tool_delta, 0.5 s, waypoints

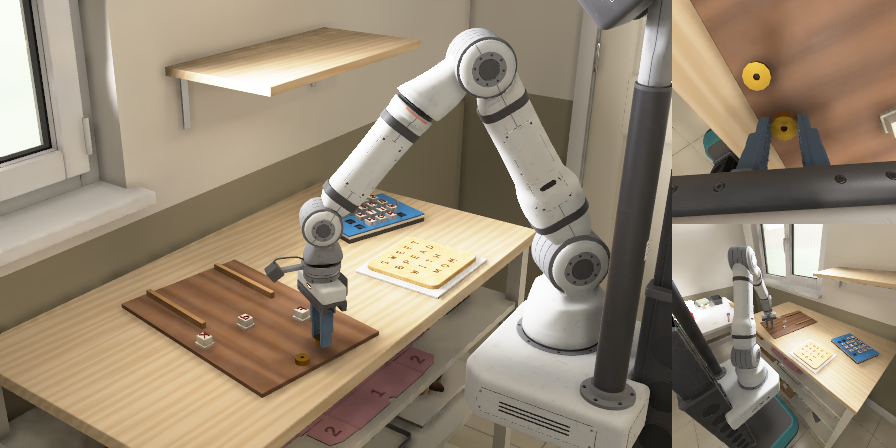R -28 793 1318, 0 100 0, -43 0 90, 26. Base. Camera 834, 0 40 92, 100 0 0

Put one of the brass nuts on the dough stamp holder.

R413665467500500443474
